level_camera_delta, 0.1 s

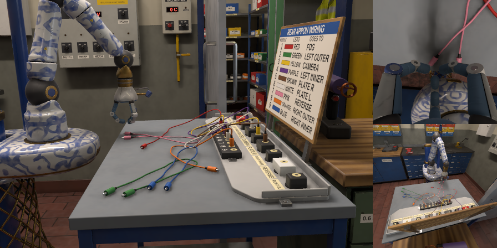R -243 303 1362, -1 100 -1, -36 -1 -93, 20, tips 0 -19 132, 15 9 131, -15 8 131. Base. Camera 1203, -1 22 97, 100 3 0

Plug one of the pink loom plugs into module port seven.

R504506497500500500504t500499501i502501502m497502502 B500500500
